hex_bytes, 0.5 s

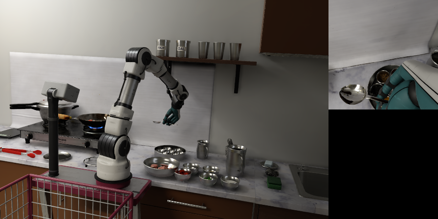R 24 406 1831, -65 76 3, 54 44 72, 0, tips 16 44 122, 22 56 126, 5 34 90, -10 42 110. Camera 641, 1 17 98, 100 -5 0

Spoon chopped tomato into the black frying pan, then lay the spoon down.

31FADA6166A05B6531FFF800800800800800800800800800800800800
